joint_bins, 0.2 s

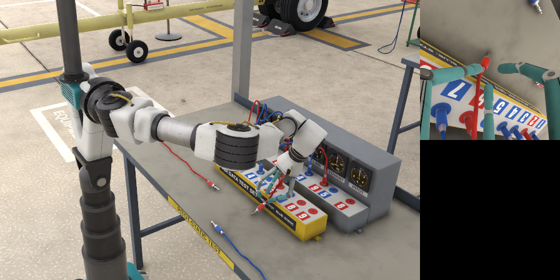R joints 106 72 -117 102 118 -77 -78, 461 -373 93, -19 39 -90, -14 90 41, 29, tips 0 -20 200, 17 10 200, -20 9 200. Torso joints 378. Base. Camera -408 -1311 1020, 49 72 -49, 83 -56 1

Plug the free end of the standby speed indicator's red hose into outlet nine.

127 135 130 139 120 135 122 40 128 128 128 128 128 128 129 129 128 128 128 128 128
